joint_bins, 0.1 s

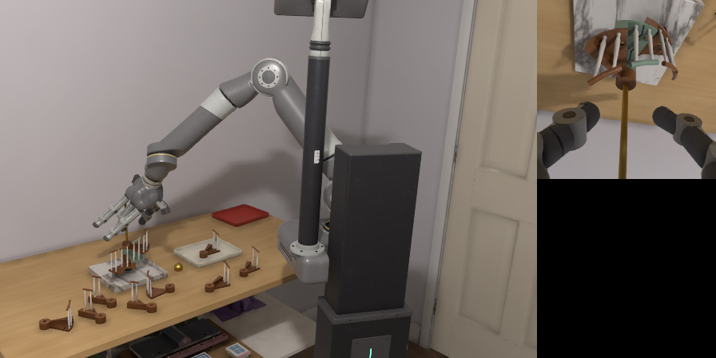R joints -52 33 16 102 -60 32 -28, 404 578 197, 40 30 -87, -60 80 0, 52, tips 0 -38 176, 30 125 157, 0 36 179, -30 122 159. Torso joints 793. Base. Camera -1366 643 873, 92 -26 -29, -26 -96 4

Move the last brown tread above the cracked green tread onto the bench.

128 128 128 128 128 128 128 87 128 128 128 128 128 128 128 128 128 128 128 128 128 128 128 128
